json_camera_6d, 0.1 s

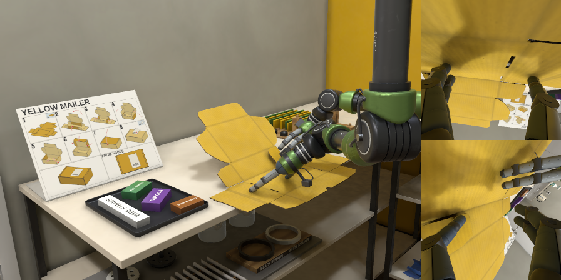R 245 46 1398, -72 67 -18, -10 -36 -93, 86, tips 0 -54 145, 12 49 147, -12 49 147. L 184 125 1286, -41 53 75, -76 26 -60, 126, tips 0 76 145, 12 -76 146, -12 -72 147. Base. Camera 1306, -5 -96 -28
{"right": {"position": [0.245, 0.046, 1.398], "rotation": [0.683, 0.651, -0.332, -0.104, -0.363, -0.926], "gripper": 0.086, "thumb": [0.000, -0.054, 0.145], "index": [0.012, 0.049, 0.147], "middle": [-0.012, 0.049, 0.147]}, "left": {"position": [0.184, 0.125, 1.286], "rotation": [0.512, 0.809, -0.290, -0.756, 0.263, -0.600], "gripper": 0.126, "thumb": [0.000, 0.076, 0.145], "index": [0.012, -0.076, 0.146], "middle": [-0.012, -0.072, 0.147]}, "base": [0.000, 0.000, 0.000]}

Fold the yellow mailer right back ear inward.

{"right": {"position": [0.240, 0.048, 1.400], "rotation": [0.679, 0.650, -0.342, -0.118, -0.363, -0.924], "gripper": 0.083, "thumb": [0.000, -0.051, 0.146], "index": [0.012, 0.049, 0.147], "middle": [-0.012, 0.049, 0.147]}, "left": {"position": [0.184, 0.136, 1.288], "rotation": [0.521, 0.800, -0.299, -0.760, 0.275, -0.589], "gripper": 0.117, "thumb": [0.000, 0.070, 0.148], "index": [0.012, -0.070, 0.149], "middle": [-0.012, -0.070, 0.149]}, "base": [0.000, 0.000, 0.000]}
